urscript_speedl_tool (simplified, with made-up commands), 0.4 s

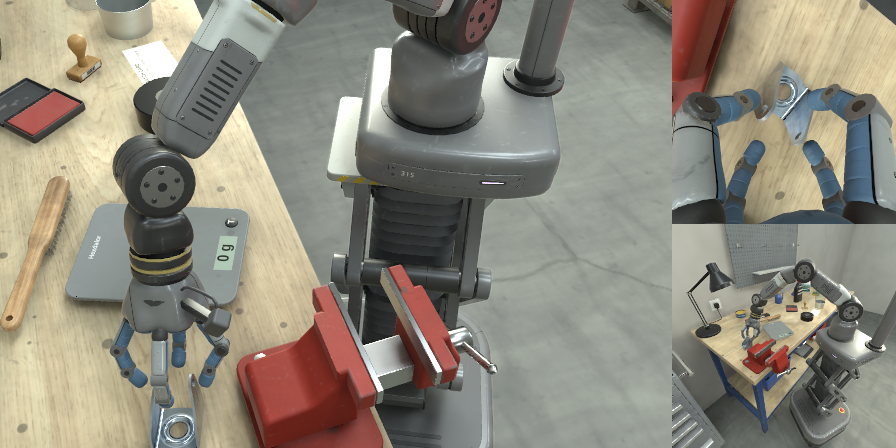R -161 660 396, 0 93 -38, -100 -1 -2, 54, tips 0 -34 123, 33 0 123, 0 33 123, -33 0 123. Camera 1631, 2 73 69, 100 -2 0

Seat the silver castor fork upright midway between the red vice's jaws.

speedl(in_tool([0.001, -0.001, 0.006, 0.00, 0.00, 0.00]), a=5)
rq_move(195)
set_thumb([0.000, 0.032, 0.001])
set_index([-0.028, 0.000, 0.000])
set_middle([0.000, -0.028, 0.000])
set_ring([0.028, 0.000, 0.000])
